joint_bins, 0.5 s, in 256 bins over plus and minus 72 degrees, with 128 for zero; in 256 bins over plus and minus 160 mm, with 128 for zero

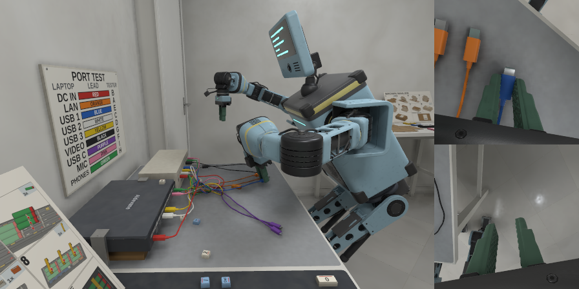R joints 146 49 -90 100 -73 102 -148, 512 -260 207, 3 2 -100, 35 -94 0, 23. L joints 121 48 -89 126 107 -86 -78, 355 156 30, -31 -15 -94, -43 90 0, 16. Torso joints 304. Base. Camera 513 1049 398, 2 -97 -25, -100 -2 -3

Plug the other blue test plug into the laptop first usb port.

128 128 128 128 128 128 128 53 142 145 135 123 143 123 146 0 128 128 128 128
